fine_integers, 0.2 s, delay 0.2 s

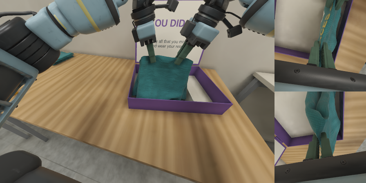R 606 -41 215, 3 32 -95, -98 -17 -9, 6. L 595 53 216, 13 -28 -95, -98 -19 -8, 7. Base. Head 15 42. Camera 241 21 359, 72 19 -67, 26 -97 0
60645,-4056,21475,-21993,18318,2643,628,59502,5342,21643,22811,-19095,4314,659,0,0,0,2603,7320

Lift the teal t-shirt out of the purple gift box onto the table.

58244,-4532,26575,-21953,18218,2581,507,57109,4806,26815,22853,-19188,4460,557,19,6,0,2600,7320
